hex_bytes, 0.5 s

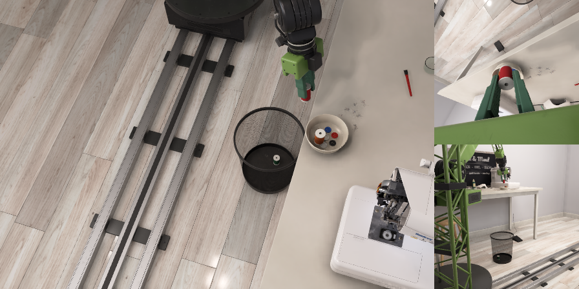R 132 1209 740, 12 93 -35, 63 20 75, 24. Base. Camera 2062, -7 89 45, 100 8 0

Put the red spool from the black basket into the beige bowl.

42E71699E5A2A1D71EFEC800800800
